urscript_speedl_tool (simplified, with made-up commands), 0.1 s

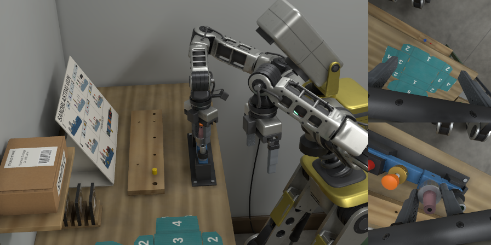R 25 1128 1643, 1 100 1, 65 0 -76, 39. L 162 889 1214, 0 100 0, 32 0 -95, 110. Camera 1244, -2 55 84, 100 3 0

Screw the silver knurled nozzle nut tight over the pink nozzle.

right: speedl(in_tool([0.000, 0.000, 0.000, -0.03, 0.00, 2.17]), a=5)
right: rq_move(194)
left: speedl(in_tool([0.000, 0.000, 0.000, 0.00, 0.00, 0.00]), a=5)
left: rq_move(0)
